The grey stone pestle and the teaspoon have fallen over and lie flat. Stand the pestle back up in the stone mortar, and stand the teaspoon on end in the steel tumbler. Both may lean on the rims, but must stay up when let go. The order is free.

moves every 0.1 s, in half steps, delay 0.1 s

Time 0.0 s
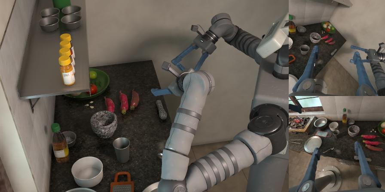C537 R529727590431562463455503589124e602733677 L511705543465546581571457555124e510731433

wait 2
L505502504500504500500
L510502510499508503500
L521504516500516504500e499506503
L529506523499522507500e501508502
L538508527502530508500e503514501
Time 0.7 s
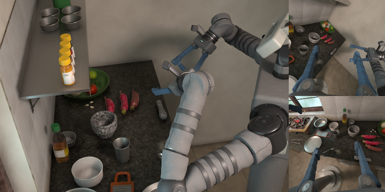C537 R529727590431562463455503589124e602733677 L512705545468546583574458552124e510731434

L548508532503536510500e502518503
L559506536506542510500e501522506
L570502539509548511500e501524506
L578496541516552512500e502530508
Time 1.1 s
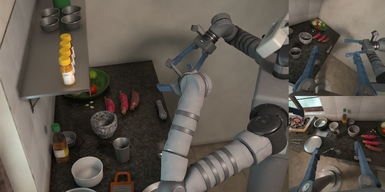C537 R529727590431562463455503589124e602733677 L520706550482544588585462536124e510734434

L586486539522554511500e502532508
L591478536529556511500e503538510
L593466530535556510500e506540510
L591454522544554505500e506544510
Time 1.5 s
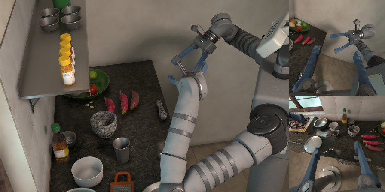C537 R529727590431562463455503589124e602733677 L534705557508533594594466504124e510738435

L584438515551548501500e508546509
L570424506560542496500e510548510
L553410500565532493500e511550512
L527402494570522486500e514554513
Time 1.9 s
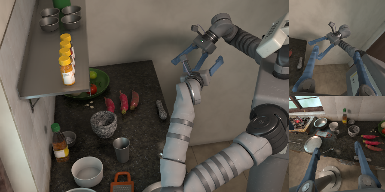C537 R529727590431562463455503589124e602733677 L549695560535508593591473468124e511745437

L498398488572510480500e517556513
L462402485570496474500e519558512
L427414484566482467500e521560513
L394432487559468462500e524560514
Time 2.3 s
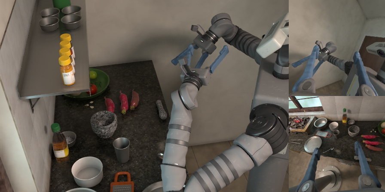C537 R529727590431562463455503589124e602733677 L551679558541468585585481451124e514753439

L366460491547456457500e526560513
L342492497533444454500e527558512
L327530503519438452500e530558513
L321570509502432451500e530556513
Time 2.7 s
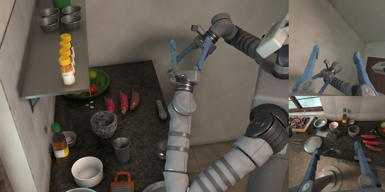C537 R529727590431562463455503589124e602733677 L531670556512437577590474464124e518762440

L325610512487432452500e533554509
L339648515471434452500e533550509
L358682516456438454500e533546506
L383706516441444457500e533544509
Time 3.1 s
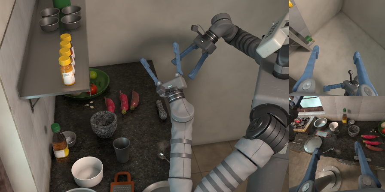C537 R529727590431562463455503589124e602733677 L501685558465443574586449501124e523771442

L413722512430454461500e533542509
L445732508423466465500e532538507
L473732501418476468500e532536507
L499724494417486471500e531532506
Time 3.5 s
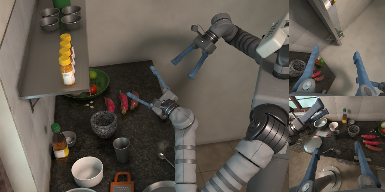C537 R529727590431562463455503589124e602733677 L484721561435482574567441545124e529779443

L521712488417496476500e529530507
L538694481421506478500e529528507
L551676476425512481500e526526506
L558656472430518482500e525522507
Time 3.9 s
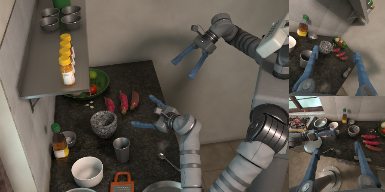C537 R529727590431562463455503589124e602733677 L486758559432526568557461572124e535784443

L560636473437520485500e522520506
L558616472445522488500e520518507
L556598473451522491500e517514506
L550578474458522491500e514512504
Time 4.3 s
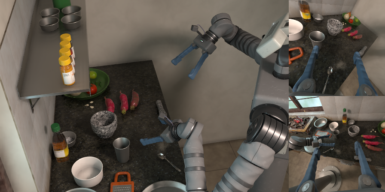C537 R529727590431562463455503589124e602733677 L496783554442556560563485576124e540788444

L543562478467520494500e512510505
L534546483475516493500e509508504
L524532489484512495500e506506503
L514520492489506497500
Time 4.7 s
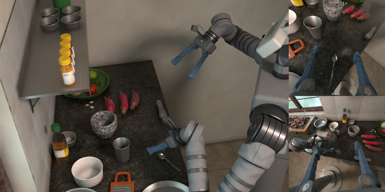C537 R529727590431562463455503589124e602733677 L503795550451570552572498569124e543790444

hold
hold
hold
L508516491504500502460
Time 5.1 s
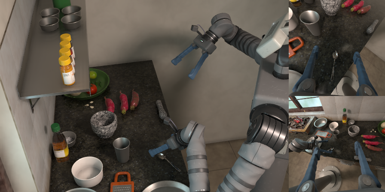C537 R529727590431562463455503589124e602733677 L505797549454573550574500567124e543791444

L519534480507498505460
L530556467512498509460
L536564461514498513500
L535562464511498512500
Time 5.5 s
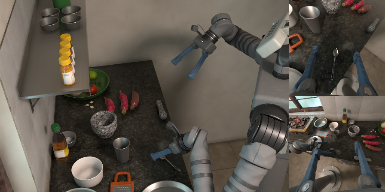C537 R529727590431562463455503589124e602733677 L508802547452570552573500568124e549791437

L531550469507500508460
L520530482505500504460e539492464
L508516491503500501460e521496484
L502504496500500500460
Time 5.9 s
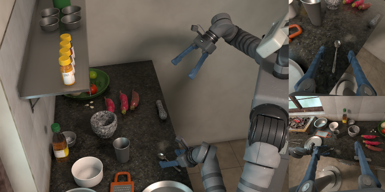C537 R529727590431562463455503589124e602733677 L513811541448565556573500568084e561789425

L500500500500500500460
L500500500500500500473
hold
hold
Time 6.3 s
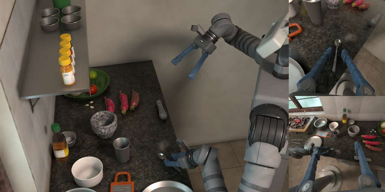C537 R529727590431562463455503589124e602733677 L513812541448564556573500568028e562789424

hold
L500502500
L500504500
L500508500
L500512500
L500514500
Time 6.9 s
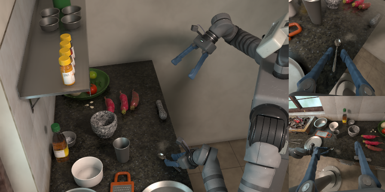C537 R529727590431562463455503589124e602733677 L513812541448564556573500569028e562789424

L500516500
L500514500
L500514500
L500500500
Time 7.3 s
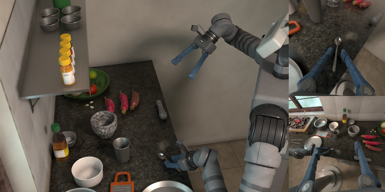C537 R529727590431562463455503589124e602733677 L513815541448564556573500568028e563789424

hold
hold
hold
hold
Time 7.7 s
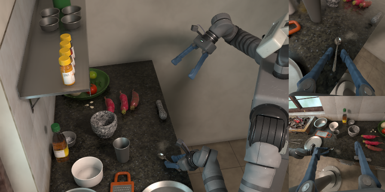C537 R529727590431562463455503589124e602733677 L513815541448564556573500568028e563789424

hold
L499502498
L499506498500500500472
hold
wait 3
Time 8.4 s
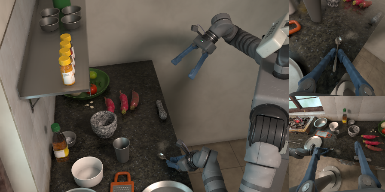C537 R529727590431562463455503589124e602733677 L513815540448564556573500568006e563789423

hold
L499500503
L489488509
L473472517502496496500
L446456531506490490500
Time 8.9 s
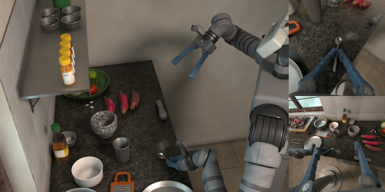C537 R529727590431562463455503589124e602733677 L512814541448564556573500569006e563789424

L427448541511484482500
L425440542517476472500
L435432535522468467500e447522585
L455430521524462461500e461522582
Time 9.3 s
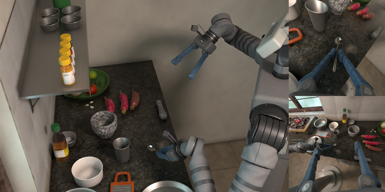C537 R529727590431562464455503589124e602733677 L501806548450567555564487575005e553791434

L467434512526458460500e469518575
L477440504525456458500
L484444500525456458500
L489448497525454458500
